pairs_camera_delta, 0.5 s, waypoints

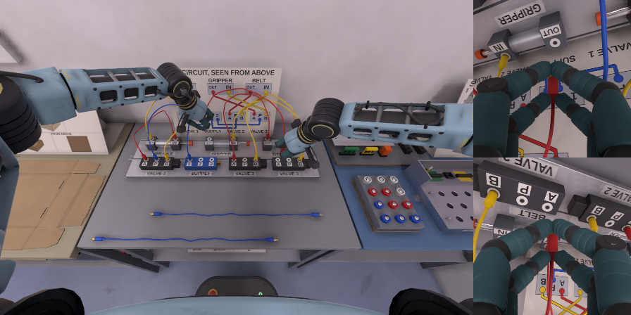R 166 -24 618, -14 27 95, -94 26 -22, 0, tips 19 -6 131, 19 7 131, -19 10 131, -19 -9 131. L -121 -123 664, 15 28 95, -94 -26 22, 0, tips 19 5 131, 19 -7 131, -19 -8 132, -19 10 132. Base. Head 0 53. Camera 624, 0 -60 -80

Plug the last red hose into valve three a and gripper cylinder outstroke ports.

R: position x=+1 y=+16 z=+45 rotation rx=+2.9 ry=-0.3 rz=-0.3 thumb thumb_x=+0 thumb_y=+3 thumb_z=-1 index index_x=+0 index_y=-4 index_z=-2 middle middle_x=+0 middle_y=-6 middle_z=-3 ring ring_x=+0 ring_y=+6 ring_z=-2 | L: position x=+2 y=+27 z=+53 rotation rx=+3.4 ry=+0.0 rz=+0.4 thumb thumb_x=+0 thumb_y=-3 thumb_z=-1 index index_x=+0 index_y=+5 index_z=-2 middle middle_x=+0 middle_y=+7 middle_z=-3 ring ring_x=+0 ring_y=-7 ring_z=-3 | base forward=+0 left=+0 turn_left=+0.0 | head pan=+0.1 tilt=-0.1
